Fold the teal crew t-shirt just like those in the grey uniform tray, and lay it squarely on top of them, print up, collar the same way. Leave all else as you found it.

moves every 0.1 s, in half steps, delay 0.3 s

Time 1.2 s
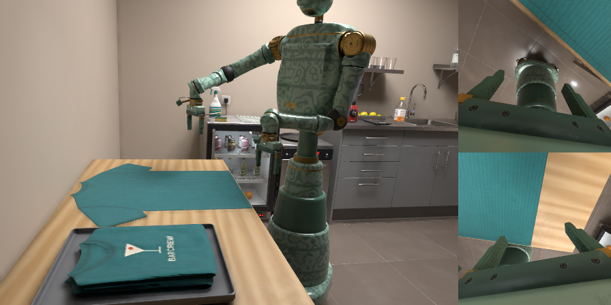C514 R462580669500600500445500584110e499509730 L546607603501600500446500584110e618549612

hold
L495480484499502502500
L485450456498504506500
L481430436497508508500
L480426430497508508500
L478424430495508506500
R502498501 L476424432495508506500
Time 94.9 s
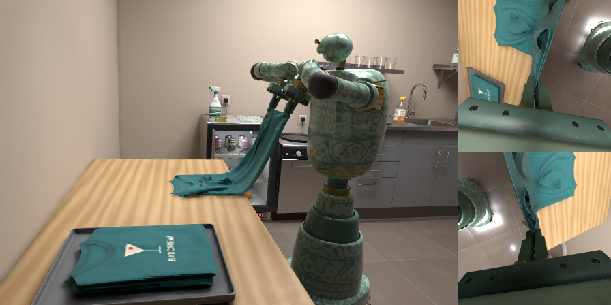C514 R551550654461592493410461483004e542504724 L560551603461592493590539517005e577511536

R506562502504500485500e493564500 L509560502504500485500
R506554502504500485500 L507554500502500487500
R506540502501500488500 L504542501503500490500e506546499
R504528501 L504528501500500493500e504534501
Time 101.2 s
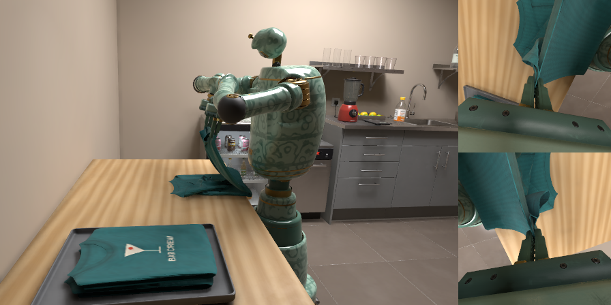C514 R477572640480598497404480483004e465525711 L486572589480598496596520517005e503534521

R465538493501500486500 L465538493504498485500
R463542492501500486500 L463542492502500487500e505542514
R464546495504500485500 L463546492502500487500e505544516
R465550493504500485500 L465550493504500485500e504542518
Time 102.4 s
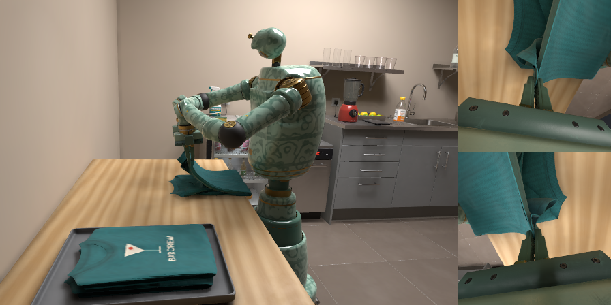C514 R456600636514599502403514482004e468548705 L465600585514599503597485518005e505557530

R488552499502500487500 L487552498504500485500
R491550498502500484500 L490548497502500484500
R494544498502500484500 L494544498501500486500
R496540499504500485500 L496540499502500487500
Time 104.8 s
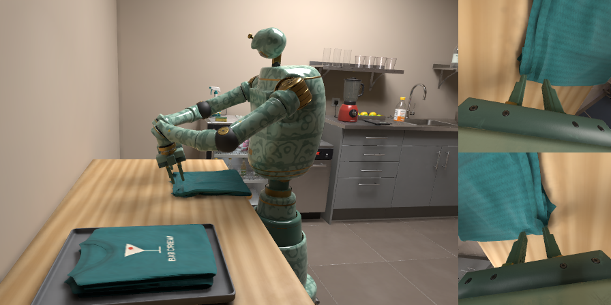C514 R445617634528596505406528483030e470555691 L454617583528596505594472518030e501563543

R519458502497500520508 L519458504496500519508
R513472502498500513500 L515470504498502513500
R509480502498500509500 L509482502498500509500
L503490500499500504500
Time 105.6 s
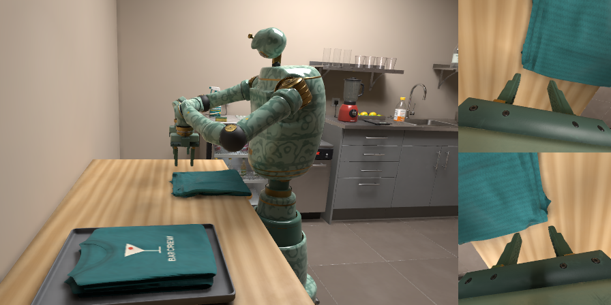C514 R450601635501600500402501482052e469549705 L459601584500600500598500519052e506559530

B497498505
B493495513
B488492522
B483488531
B478485540
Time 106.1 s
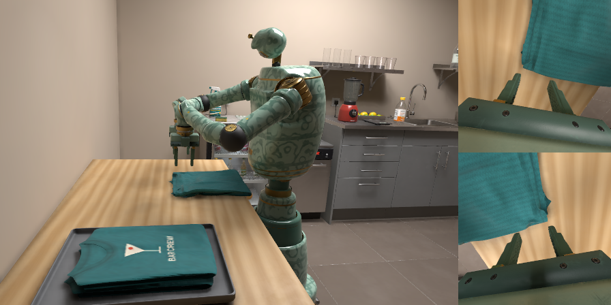C514 R450601634501600500402501481052e469549704 L460601584501600500598499519052e508559531

R502498501 B473481549
B470478556
B466475563
B463473569
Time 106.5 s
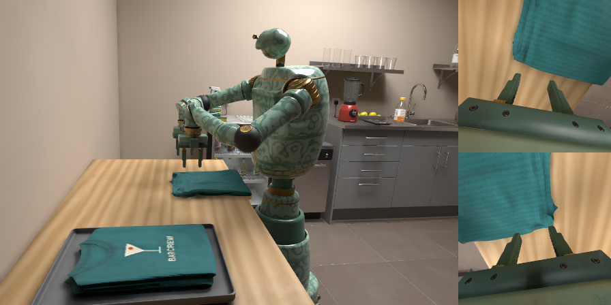C514 R457601629501600500404501472052e469549700 L472601580501600500596499529052e527559532

B460470575
B458468579
B456467582
B455466584
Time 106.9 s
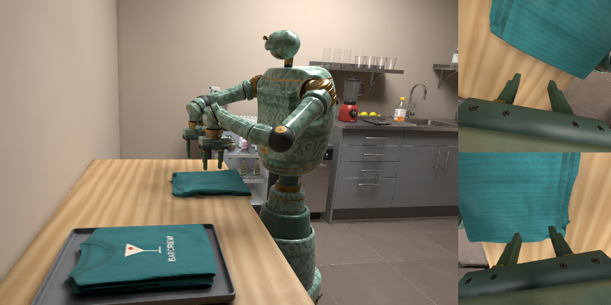C514 R469601623501600500410501457052e469549696 L492601577501600500590499543052e551559538

B455465586
B455465586
B456466584
B457467582
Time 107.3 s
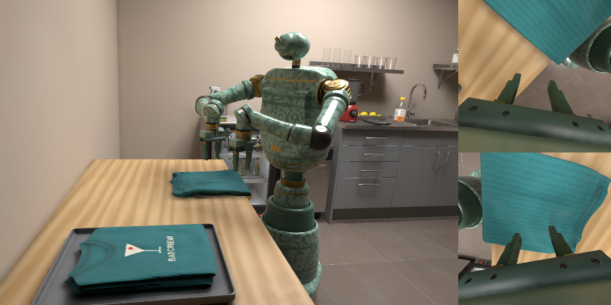C514 R488601618500600501422501437052e472549689 L521601578501600500577499563052e588559554

B458468579
B460470575
B462473570
B465475564
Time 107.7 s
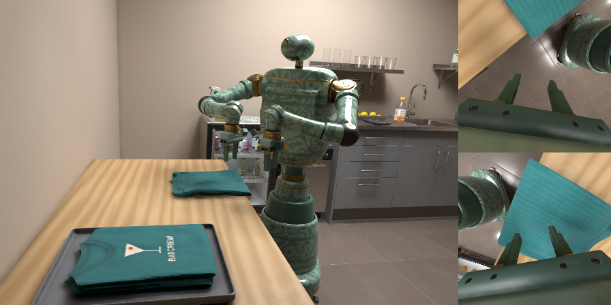C514 R509601618500600501440501420052e476549682 L551601587500600500560499580052e621559580

B469478557
B474480549
B478484541
B482488533
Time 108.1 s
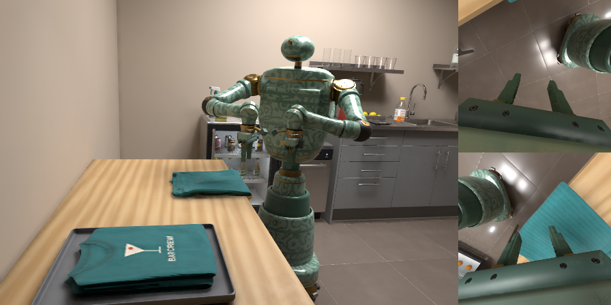C514 R527601621500600501458501409052e481549677 L574601600500600500542499591052e644559607

B487492524
B492495514
hold
hold
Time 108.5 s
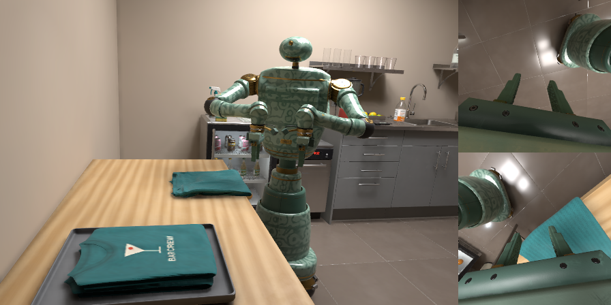C514 R536601625500600501469501405052e484549675 L585601610500600500530499595052e655559626

hold
hold
hold
hold
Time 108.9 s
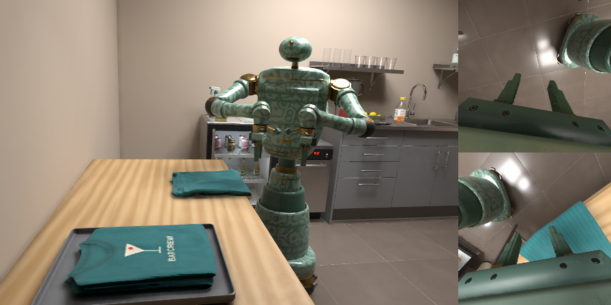C514 R538601626500600501472501404052e485549674 L588601612500600501528499596052e657559629

hold
R500502500 L500502500e504494495
R500514500e493492492 L499514502e510476480
R500532500e486494485 L500532500e514472468
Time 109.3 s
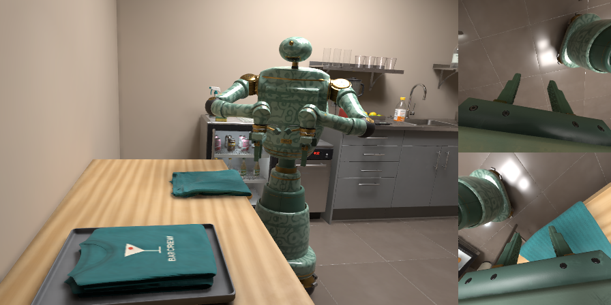C514 R538601626500600501472501404052e485549674 L588601612500600501528499596052e657559629

R500544500e486504482 L501544498e512482464
R500544500e486514482 L502544501e509492469
R502532501e489508484 L502532501e505490474
R500514503e493494490 L500514503e502482481
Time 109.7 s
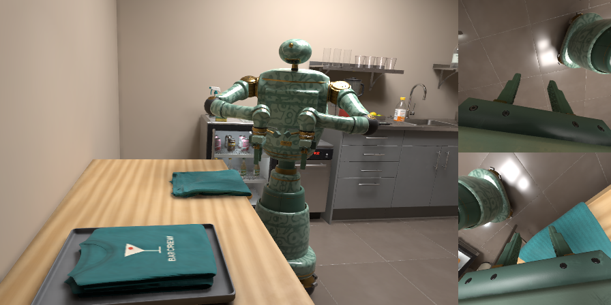C514 R538606626500600501472501404052e483548673 L588606612501600500528500596052e658555626

Re496488495 Le500480490
hold
hold
hold
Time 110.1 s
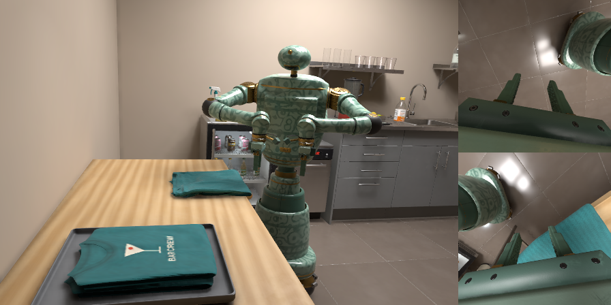C514 R538612626500600500472500404052e481550670 L588611612501600500528500596052e659553620

R488498489498484503500 L499498512504486501500
R479494479492470507500 L497494523509472502500
R475494471491464508500 L493492532513464502500
R479494469492464507500 L489494534513464502500
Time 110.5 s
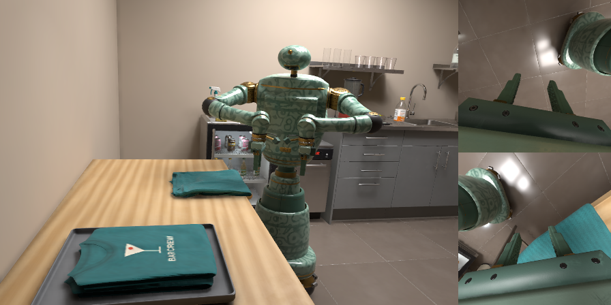C514 R537611625499600500475500403052e481549670 L588611613500600501524499597052e659551620

R481496468494464508500 L485496534515464504500
R483496470495464506500 L482498534515464504500
R487496470495466506500 L481498536516466505500
R490498470495466506500 L479498534516466505500
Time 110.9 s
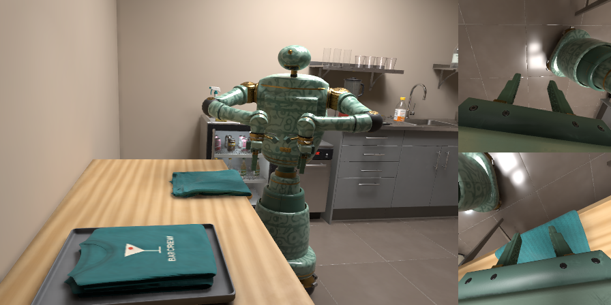C514 R533610619496600495498494400052e481549670 L586610618498600509502491600052e660550620

R492500471496466505500 L477496533518466506500
R492500474496468505500 L476498532517466508500
R494498475496468505500 L475498533517466510500
R495498474498468506500 L473500532517466510500
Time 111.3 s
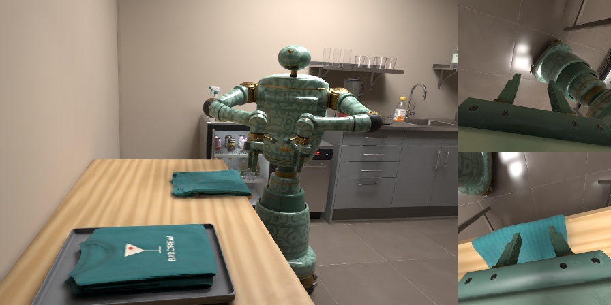C514 R531610613493599490524492403052e482550669 L582610625491598519477480595052e659551620

R498498476498468506500 L471500531516466512500
R499500479498468506500 L470500530516468512500
R499502482498470509500 L468500529516468515500
R500502483502470511500 L468502529515468516500
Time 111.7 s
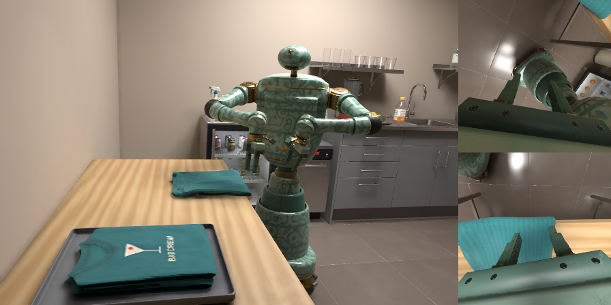C514 R529610607492599487546492411052e484551668 L576610632479594527457467584052e660553621

R504504485505470514500 L468502526517468518500
R504504485505470514500 L468502526516470519500
R504504488505472514500 L466504525516470519500
R504504488505472516500 L466506525514470521500
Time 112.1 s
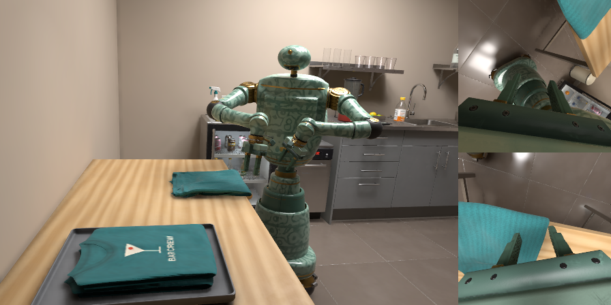C514 R529610603489598485565496424052e487552666 L570610638463588530443453567052e662558623

R506506489507472518500 L465506523513470522500
R506506492507472520500 L465506523511470521500
R506506492507472520500 L464506521511470521500
R506506495506470522500 L461508521512470524500
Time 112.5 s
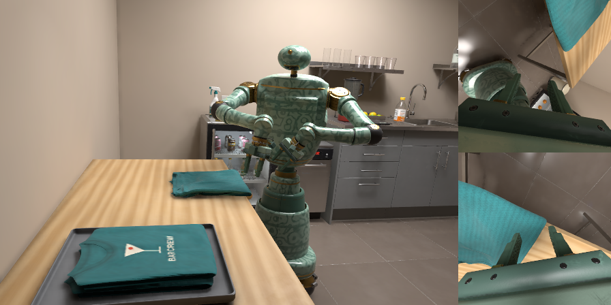C514 R530612600479597487580509441052e494552662 L561612643442577528438436546052e666568628

R506508495506470522500 L460508517509470524500
R506510495506472525500 L460508517509470524500
R505512496508474526500 L459510514507472523500
R505512496507474528500 L462514511506474522500
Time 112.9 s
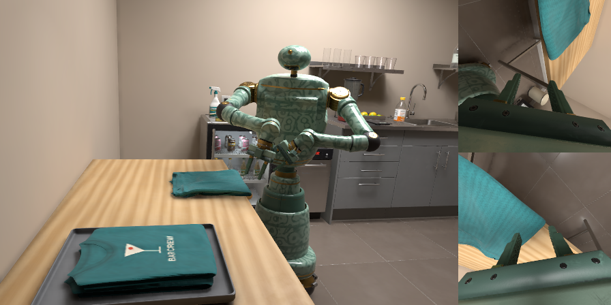C514 R531613599469594486588523458052e499552660 L555613646428566521440425529052e667575633

R502512497508476529500 L461514508506476519500
R502514497507478530500 L464516508504478518500
R501516498506480532500 L466516505502478517500
R503518500505480534500 L468518503501480516500
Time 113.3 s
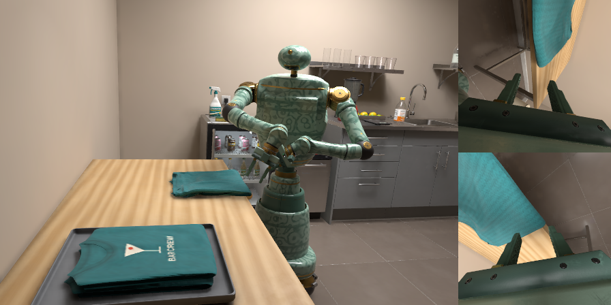C514 R532616598454587484588541476052e506553657 L546616649415552509449415514052e665588643

R502518501505482534500 L468518503502482514500
R500516500503484535500 L468520503500482513500
R500518500501484536500 L470520503500482513500
R502518501501484536500 L470520503499482514500
